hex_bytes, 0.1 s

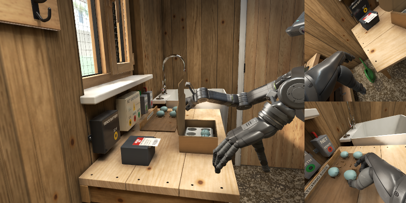R 151 347 1327, -74 64 19, 25 0 97, 31, tips 15 15 124, 15 79 126, 6 43 74, -10 40 66, -21 39 60. L 217 291 494, 0 100 0, 97 0 -24, 96, tips 15 12 123, 21 -106 124, 4 -106 125, -13 -107 122, -28 -104 102. Base. Camera 1209, -1 21 98, 100 5 0

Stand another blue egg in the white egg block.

7D27FE866800800800AD1800800800800800800800800800800800800800800800800800800800800800000800800800800800800800800800800800800800800800800800800
